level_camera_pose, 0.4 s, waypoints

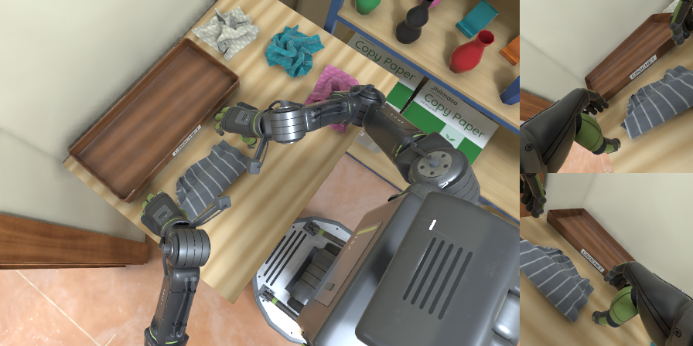R -51 829 306, -6 100 3, -88 -6 47, 63, tips 15 8 125, 21 86 126, 4 86 125, -13 86 122, -28 89 109. L -193 828 118, -4 100 3, 71 5 -70, 64, tips 15 -7 125, 21 -86 125, 4 -86 125, -12 -87 122, -27 -89 109. Base. Camera 933, 1 97 25, 100 -1 0
R487707327494600503412494547063t500500500i500500500m500500500r500500500l500500500 L452707280496600503571505430064t500500500i500500500m500500500r500500500l500500500 B500500500

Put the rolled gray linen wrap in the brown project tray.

R487707326494600503412494547065t500499500 L452707278496600503571505430065t500501500
